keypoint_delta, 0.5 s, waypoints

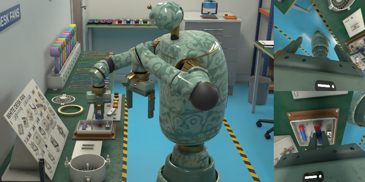R -168 741 1726, 0 100 0, 99 0 17, 17. L 17 566 1384, 0 100 1, -64 -1 77, 110. Base. Camera 807, 0 33 94, 100 -1 0

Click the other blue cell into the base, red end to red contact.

R502518484516500506484500494 L500499500 B500500500
